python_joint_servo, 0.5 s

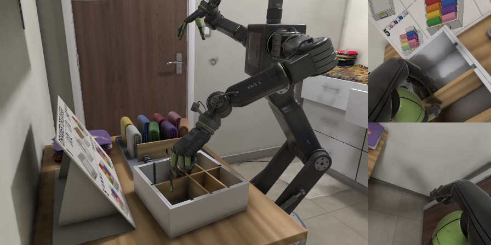R joints 118 56 -72 129 -88 101 -107, 364 -187 425, 0 0 -100, 100 0 0, 96, tips 15 -12 123, 21 106 124, 4 106 125, -13 107 122, -28 104 102. L joints 89 84 -117 91 52 -35 58, 452 560 76, 1 2 -100, -90 -44 -2, 14, tips 14 -32 125, 23 -61 125, 6 -62 126, -10 -41 61, -22 -40 55. Torso joints 458. Base. Camera 507 1311 488, -7 -94 -32, -100 7 0
right.servo_j([2.057, 0.976, -1.262, 2.253, -1.528, 1.764, -1.874])
right.gripper.move(0.096)
right.move_thumb(0.015, -0.012, 0.123)
right.move_index(0.021, 0.106, 0.124)
right.move_middle(0.004, 0.106, 0.125)
right.move_ring(-0.013, 0.107, 0.122)
right.move_little(-0.028, 0.104, 0.102)
left.servo_j([1.560, 1.475, -2.043, 1.592, 0.910, -0.612, 1.014])
left.gripper.move(0.014)
left.move_thumb(0.014, -0.032, 0.125)
left.move_index(0.023, -0.061, 0.125)
left.move_middle(0.006, -0.062, 0.126)
left.move_ring(-0.010, -0.041, 0.061)
left.move_little(-0.022, -0.040, 0.055)
torso.move(0.458)
base.move(0.000, 0.000, 0.000)

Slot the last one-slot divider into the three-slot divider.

right.servo_j([2.053, 0.978, -1.264, 2.256, -1.532, 1.761, -1.874])
left.servo_j([1.666, 1.482, -1.911, 1.726, 0.960, -0.962, 1.120])
left.gripper.move(0.013)
left.move_thumb(0.015, -0.032, 0.124)
left.move_index(0.023, -0.061, 0.126)
left.move_middle(0.006, -0.061, 0.126)
left.move_ring(-0.010, -0.041, 0.064)
left.move_little(-0.022, -0.039, 0.058)
torso.move(0.460)
